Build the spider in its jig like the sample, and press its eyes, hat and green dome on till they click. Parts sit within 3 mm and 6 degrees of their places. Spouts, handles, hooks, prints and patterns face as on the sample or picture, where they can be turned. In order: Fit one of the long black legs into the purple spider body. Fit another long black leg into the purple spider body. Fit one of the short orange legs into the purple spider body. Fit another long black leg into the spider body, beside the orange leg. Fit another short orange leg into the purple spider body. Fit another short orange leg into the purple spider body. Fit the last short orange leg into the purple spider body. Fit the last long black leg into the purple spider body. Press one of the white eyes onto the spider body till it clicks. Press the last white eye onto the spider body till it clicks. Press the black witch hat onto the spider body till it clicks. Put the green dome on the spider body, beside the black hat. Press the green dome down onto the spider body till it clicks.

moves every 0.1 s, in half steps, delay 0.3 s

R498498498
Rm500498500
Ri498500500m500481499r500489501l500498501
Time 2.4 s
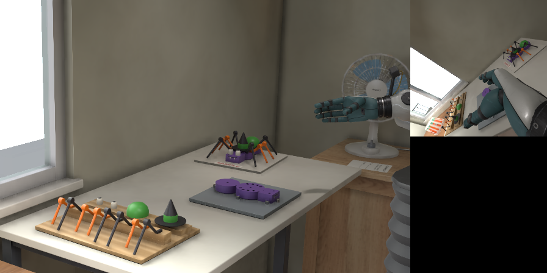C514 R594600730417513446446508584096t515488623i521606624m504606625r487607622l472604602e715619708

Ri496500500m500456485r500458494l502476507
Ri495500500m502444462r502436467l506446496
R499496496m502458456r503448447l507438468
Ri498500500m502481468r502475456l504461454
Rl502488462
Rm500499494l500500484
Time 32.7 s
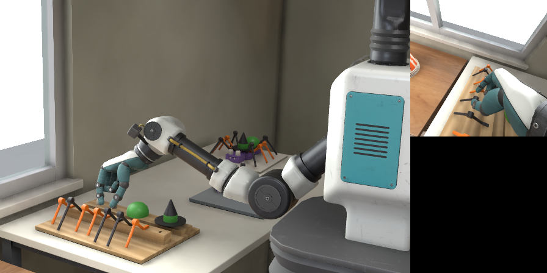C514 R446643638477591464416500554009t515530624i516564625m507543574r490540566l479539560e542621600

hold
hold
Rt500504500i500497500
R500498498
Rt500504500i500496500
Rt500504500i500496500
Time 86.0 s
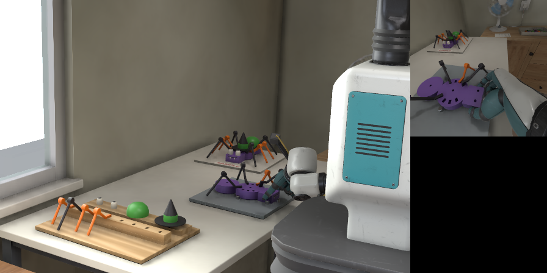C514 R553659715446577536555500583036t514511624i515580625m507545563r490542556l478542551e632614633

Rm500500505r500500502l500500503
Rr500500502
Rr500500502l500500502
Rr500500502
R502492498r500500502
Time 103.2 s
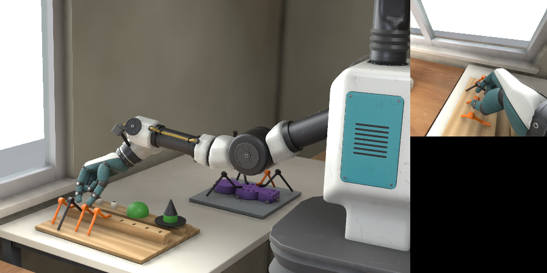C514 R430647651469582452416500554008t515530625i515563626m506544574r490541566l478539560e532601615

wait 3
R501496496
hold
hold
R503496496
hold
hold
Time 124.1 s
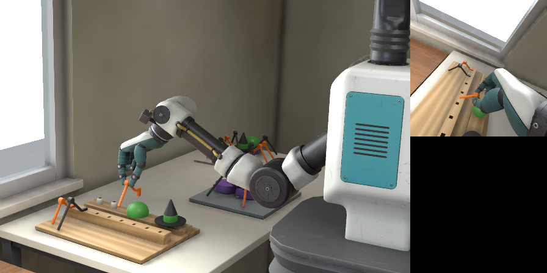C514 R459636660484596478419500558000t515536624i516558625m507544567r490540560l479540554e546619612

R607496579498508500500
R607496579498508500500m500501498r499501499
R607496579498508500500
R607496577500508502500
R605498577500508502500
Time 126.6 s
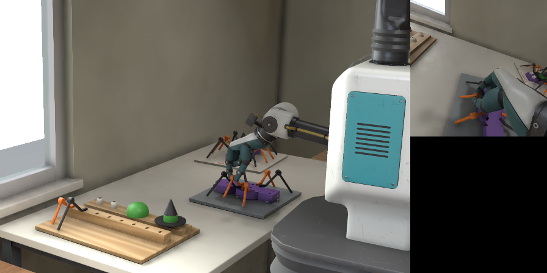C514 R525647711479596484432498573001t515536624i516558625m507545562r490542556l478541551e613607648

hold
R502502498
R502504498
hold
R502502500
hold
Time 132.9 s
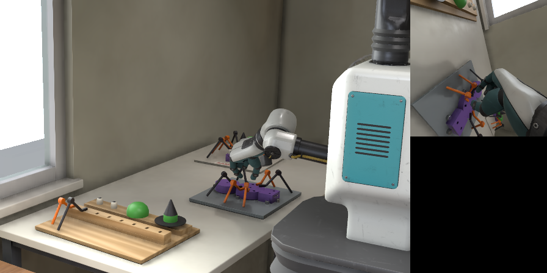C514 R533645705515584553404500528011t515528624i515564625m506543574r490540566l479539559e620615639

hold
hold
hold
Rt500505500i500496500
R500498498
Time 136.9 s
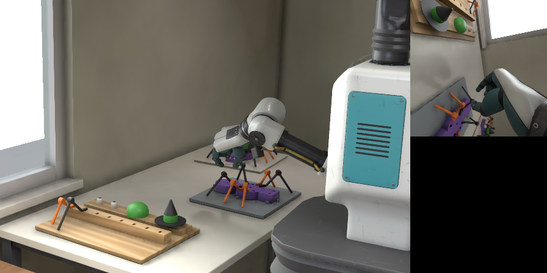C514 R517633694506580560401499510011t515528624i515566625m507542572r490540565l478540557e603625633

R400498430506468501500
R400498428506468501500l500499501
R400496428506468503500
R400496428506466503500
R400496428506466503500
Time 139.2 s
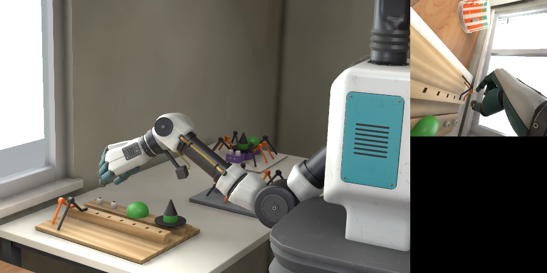C514 R447634648457571556421499439012t515528624i515566625m507543574r490540566l478539560e545625595

B510478500
B516464499
B520454499
B522452499
B520454499
R498494488502500500500 B517462499
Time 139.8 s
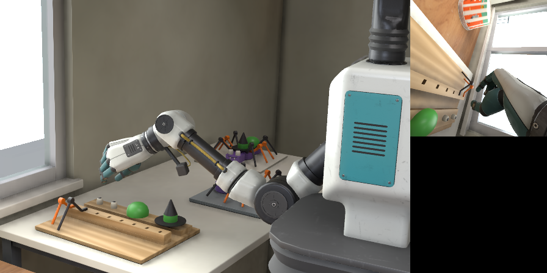C514 R447633655457570556421500439012t515528624i515566625m507543574r490540566l478539560e546625604

R500492486 B511476500
B504491500
hold
hold
hold
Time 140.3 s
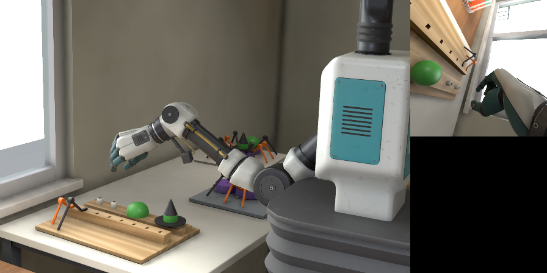C514 R448634683457571556420499439012t515528624i515566625m507543574r490540566l478539560e546625627

hold
hold
hold
hold
hold
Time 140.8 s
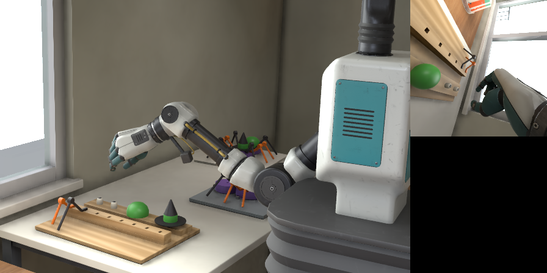C514 R448633680457570557420500439012t515528624i515566625m507543574r490540566l478539560e547625627

hold
hold
R487492490500496500500
R469486478500490500500
R440486459500482500500
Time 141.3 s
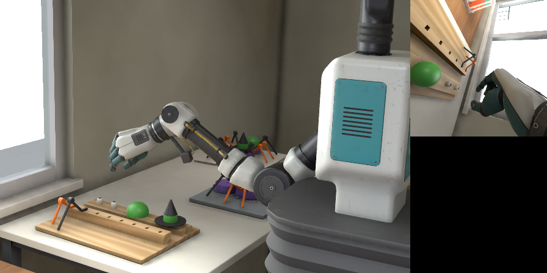C514 R448634681457571556420500439012t515528624i515566625m507543574r490540566l478539560e547625627

R416492444500474500500
R401498434500470500500
R399504435500468500500
R407516437500470500500
R423530450500476502500
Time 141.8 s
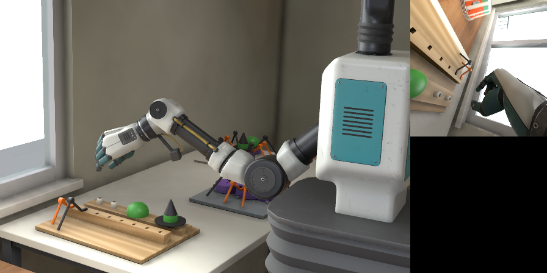C514 R437632674451571551428500431012t515528624i515566625m507543574r490540566l478539560e539618627

R451538466500484502500
R478538483
R495526493
R501510496
hold
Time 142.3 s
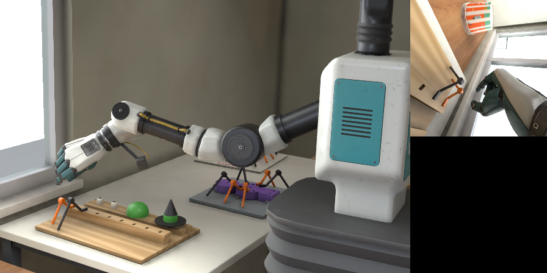C514 R415638660441571539445500416012t515528624i515566625m507543574r490540566l478539560e526601629

hold
hold
R502508498
R502518500
R502526500
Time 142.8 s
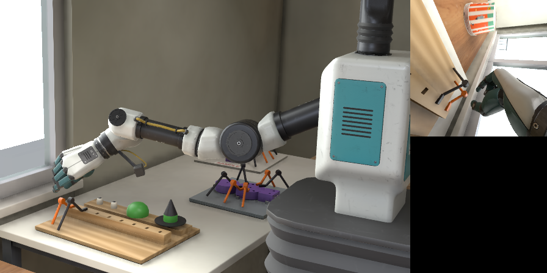C514 R414642660441571538446500416012t515528624i515566625m507543574r490540566l478539560e526600630

R502526500
R502524498
R504518498
hold
hold
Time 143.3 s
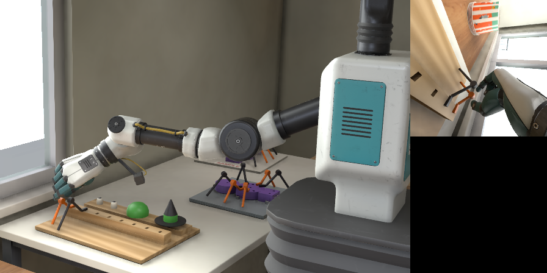C514 R414648660441571538446500416012t515528624i515566625m507543574r490540566l478539560e526599631

R502496498
hold
hold
Rt500505500i500496500
R502498498
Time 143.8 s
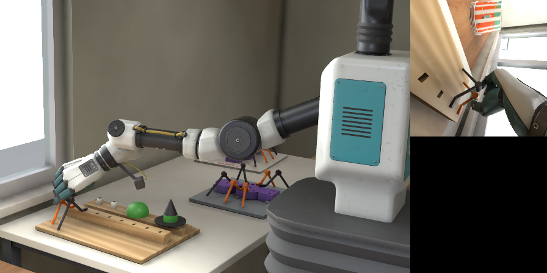C514 R415650660441571538446500416012t515528624i515566625m507543574r490540566l478539560e525598631

Rt500505500i500496500
Rt500505500i500495500
hold
R501494496t500501500i500499500
R501482496t501505498i501495498r500500499l501500499
R503464496t501509497i501491497m500500497r500500497l501500497
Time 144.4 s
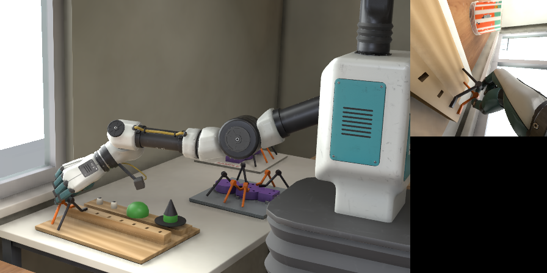C514 R414651660441571538446500416005t515533625i515562626m507543574r490540566l478539560e525598631

R506444499500502500500t502512496i502489496
R510430503500506498500t501511497m500500497r500500497l501500497
R528420513498518496500t501511497i502489497m500500497r500500497l501501497
R548414524495532493500m500500497r500500497
R570420541491548491500m500500497r500500497l500500498
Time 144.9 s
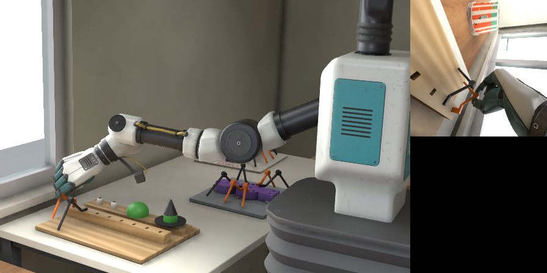C514 R415645660441571539445500416003t515534624i516560625m507544572r490540564l479539557e526600630

R588434553491558491500m500500497r500500497l500500498
R601452562489568491500
R606466567489572493500m500500497r500501498l500501498
R606478569489574495500
R608486571492576497500m500500497r500501498
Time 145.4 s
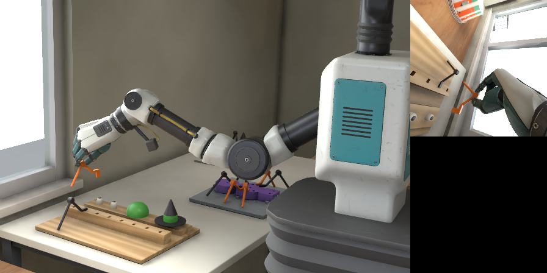C514 R429626669459576550422499437003t515534624i516560626m507544568r490540560l479539554e531610624

R608490571494574499500
R610494572494574499500m500501498r499501499l500501499
R611496574496576501500
R608498573500574500500
R608498573502574498500r500502499
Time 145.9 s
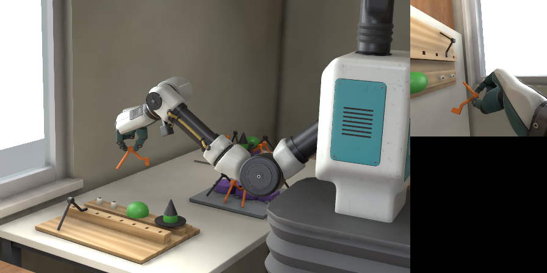C514 R457621687496582557400498495003t515534624i516560626m507544564r491541557l479540552e538618623

R609496575502574498500
R611496576504576498500
R611498576505576495500
R609500577505574493500
R609502579505574491500
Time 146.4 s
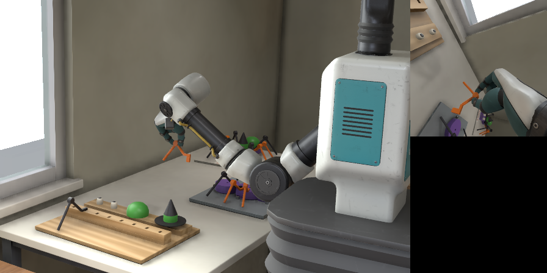C514 R486621706530583546418498557003t515534624i516560626m507545563r490543556l478541551e545622632

R611508578507574489500
R613516578504572485500
R609528575502570484500
R604542571502568484500
R586562559502556486500
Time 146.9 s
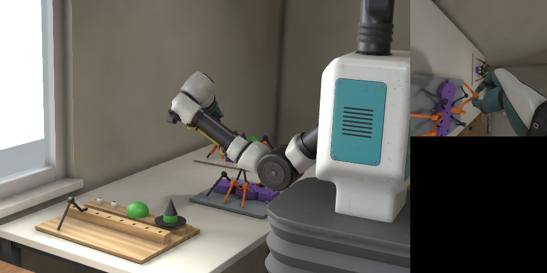C514 R515622725557580520469498595003t515534624i516560626m507545563r490543556l478541551e551620650

R566578544501542490500
R541574523499524494500
R519558508500510498500
R506532499
R500512498502500500500
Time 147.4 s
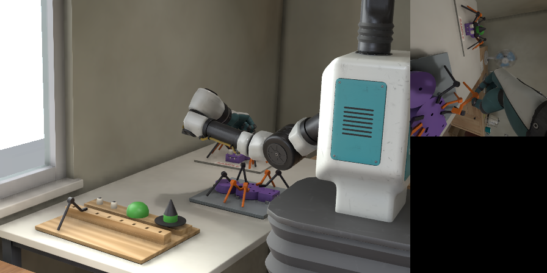C514 R540636740569571487522497598003t515534624i516560626m507545563r490543556l478541551e555611665

hold
hold
hold
hold
R501500496
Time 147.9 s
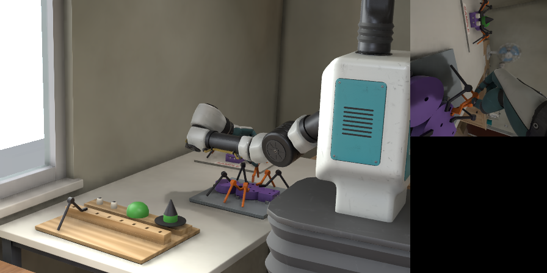C514 R542645742569570483527497596003t515534624i516560626m507545563r490543556l478541551e555610666

R501502496
R501504496
R502502498
R502502498
R500502498
R499502496
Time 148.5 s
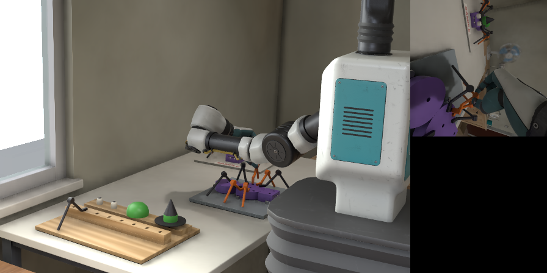C514 R542646742569570483526497596003t515534624i516560626m507545563r490543556l478541551e555610665

R501502496
hold
hold
hold
R501498496t501505498i501494498
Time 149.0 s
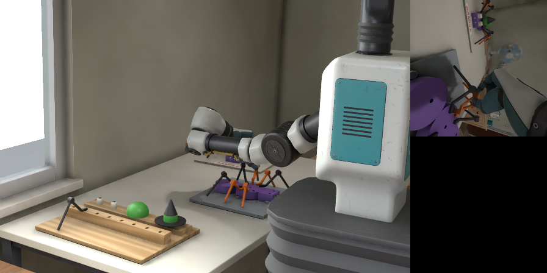C514 R542647742569570484526497596003t515534624i516560626m507545563r490543556l478541551e554610665

Rt500499500i500499500
Rt500498500i500502500
R499498496t500496500i499504500
Rt500494500i499505499m500500502r500499502l500499501
Rm500497504r500497503l501497503
R502494498502500500500t501497500m500499507r500498506l500498505
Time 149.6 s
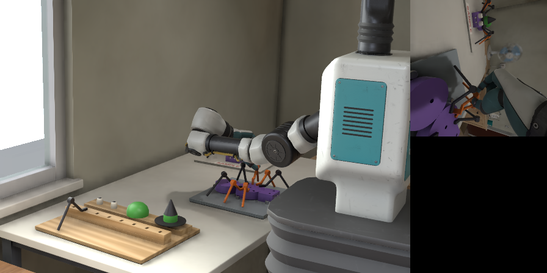C514 R542648742569570483526497596006t514533624i516563626m507545563r490543556l478541551e554610665

Ri500500501m499500504r500499504
Ri500499500m499500503r500500503l500500503
Rm499501504r500500502
R502486498m500501504r500500502l501500502
R502470498m500501504r500500502
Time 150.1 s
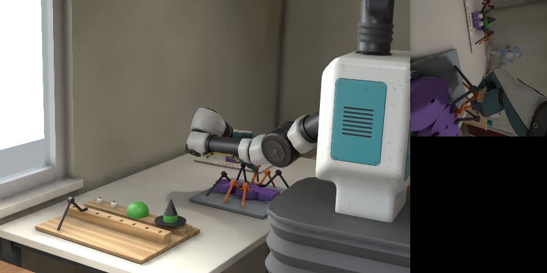C514 R542648742569570484526496596012t515528624i515568626m506544568r490541561l478539556e554610665

R501458494500490500500r500500502l501500502
R500458488500474502500r500500502
R499468480498456502500m500500501r500500502l500500502
R499480476498446502500
R499492476498440502500
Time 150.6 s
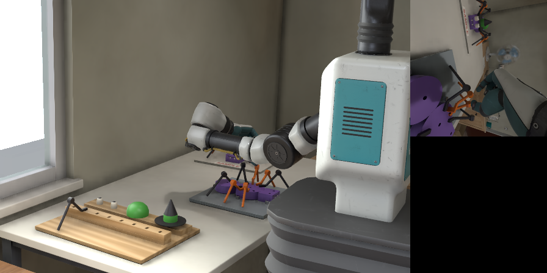C514 R542642742570571487522496598012t515528624i515566625m506544573r490540564l479539558e555611665

R501496476499440504500
R501496478499440504500
R501496478499442504500
R501496480498442502500
R501496480496444502500
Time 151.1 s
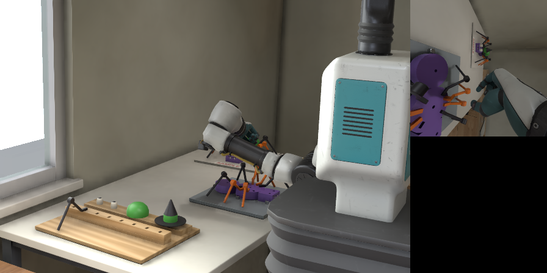C514 R541640738566573520473498596012t515528624i515566625m506544574r490541566l479539560e573627658

R502496482496446502500
R502496482496448502500
R502496482498448500500
R502496484498450500500
R502498484496452501500
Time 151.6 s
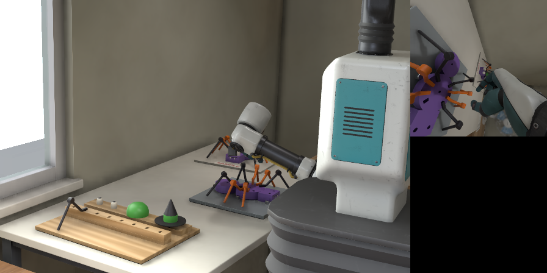C514 R541640734547575547430499572012t515528624i515566625m506544574r490541566l479539560e596632657

R502504486496452501500
R500514486496460501500
R501528490496474502500
R499526494498486502500
R498514498
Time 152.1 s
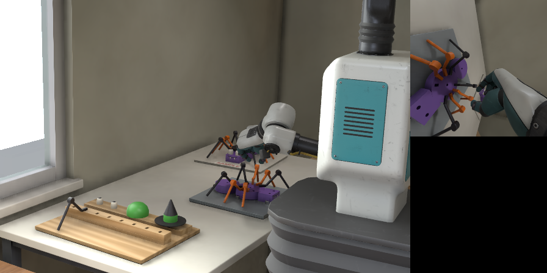C514 R540640731523575561406500535012t515528624i515566625m506544574r490541566l479539560e622621666

hold
R498498500
hold
hold
hold
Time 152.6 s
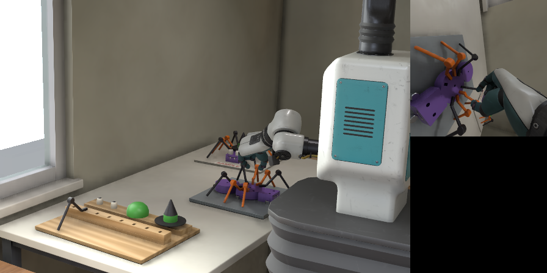C514 R540645730517576562404500527012t515528624i515566625m506544574r490541566l479539560e630615668

R498498498
R496498499
hold
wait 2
R500500500488500504500t500504500i500495500
R500504502476500505500
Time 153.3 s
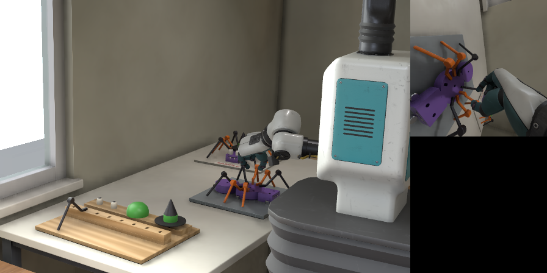C514 R540645730517576562404500527012t515528624i515566625m506544574r490541566l479539560e629616668

R499506504476500505500
R498508502484500504500t500503500i501495500
R498508500490500503500t500503500i501495500
R498508498494500503500i501495500
R498508498t499503500i500495500
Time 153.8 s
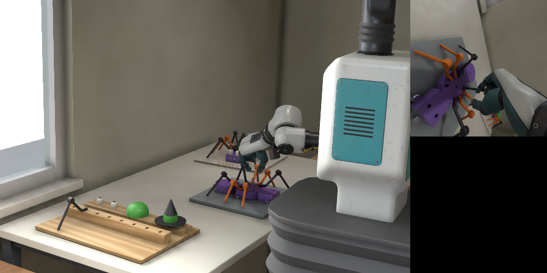C514 R540647731515584552404500527006t515532624i515562625m506544574r490541566l479539560e631609673

R498510498498500500500t499503500i500495500
R498510498t500503500i501495500
R498510498t500504500i500496499
R498508496t500504500
R498510496t500504500i500498500
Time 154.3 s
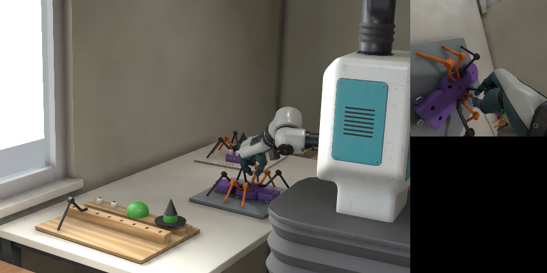C514 R540650731513587548404500527000t515536624i516554626m506544574r490541566l479539560e631608673

R500512498t500504500
R500516498t500501500i500499500
R500518498t501507498i501492497m500500499r500500499l500500499
R500518498m500500498r500500498l500501498
R502514500t501509497i501491497
